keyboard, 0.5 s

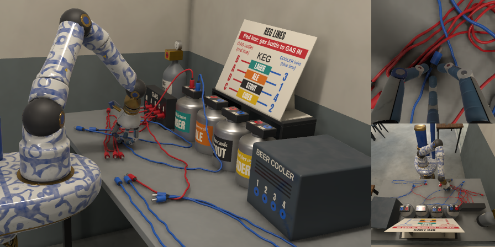R -195 690 1738, -19 91 37, 89 -1 46, 22, tips 0 -19 146, 16 9 146, -17 9 146. Base. Camera 1478, 2 33 94, 100 -6 0

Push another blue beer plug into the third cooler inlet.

> f14
